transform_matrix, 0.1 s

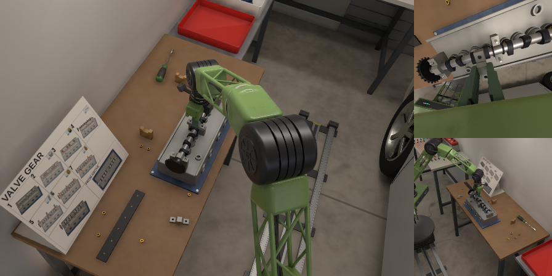R 893 -86 184, 0 0 -100, 66 -75 -1, 17. Base. Camera 194 300 1205, 50 -31 -81, -40 -91 11
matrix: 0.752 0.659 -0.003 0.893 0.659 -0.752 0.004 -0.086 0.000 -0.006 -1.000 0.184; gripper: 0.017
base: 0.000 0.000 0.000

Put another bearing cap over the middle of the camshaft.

matrix: 0.723 0.691 -0.001 0.917 0.691 -0.723 -0.004 -0.105 -0.004 0.002 -1.000 0.178; gripper: 0.008
